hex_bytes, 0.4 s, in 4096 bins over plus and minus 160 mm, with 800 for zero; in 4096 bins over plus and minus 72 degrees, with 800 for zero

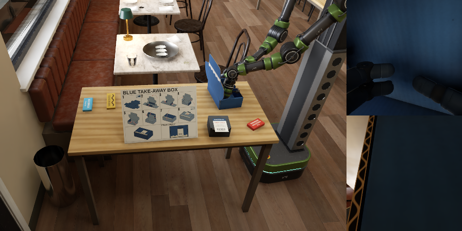R 350 1149 1692, -60 78 -17, 24 -3 -97, 20, tips 0 -18 128, 12 21 130, -12 17 129. L 364 1164 1560, -13 89 43, -5 43 -90, 20, tips 0 18 127, 12 -19 131, -12 -19 130. Base. Camera 1173, 2 65 76, 100 -3 0

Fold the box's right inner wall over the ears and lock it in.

80980080B7FD802802FF98008367E78007DD7ED8007D17EF800800800800800800A37800800800800800800800800800800800800
